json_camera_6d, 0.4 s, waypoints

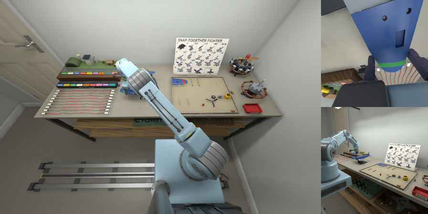R -261 -165 864, -11 53 84, -3 84 -54, 66. Base. Camera 722, 0 -53 -85
{"arm": {"position": [-0.261, -0.165, 0.864], "rotation": [0.993, 0.086, 0.080, -0.030, 0.844, -0.536], "gripper": 0.066}, "base": [0.000, 0.000, 0.000]}

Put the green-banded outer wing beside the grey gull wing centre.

{"arm": {"position": [-0.261, -0.166, 0.865], "rotation": [0.993, 0.086, 0.080, -0.030, 0.844, -0.536], "gripper": 0.072}, "base": [0.000, 0.000, 0.000]}
